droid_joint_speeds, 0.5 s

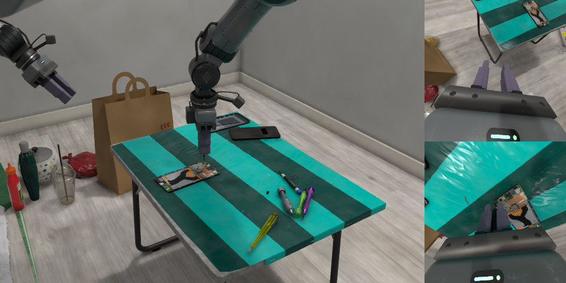R joints -5 79 -44 114 -46 -29 2, 222 -416 48, 0 0 -100, -97 -25 0, 13. L joints 44 41 -87 113 -34 -16 -134, 319 -19 137, 3 -69 -72, -100 -4 0, 29. Torso joints 159. Base. Camera -843 -553 637, 88 10 -47, 11 -99 0

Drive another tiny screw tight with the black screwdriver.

[-0.07, -0.02, 0.08, 0.00, -0.02, -0.01, 0.99, 1.00, 0.00, 0.00, 0.00, 0.00, 0.00, 0.00, 0.00, 0.69, 0.000, 0.000, 0.000, 0.000]
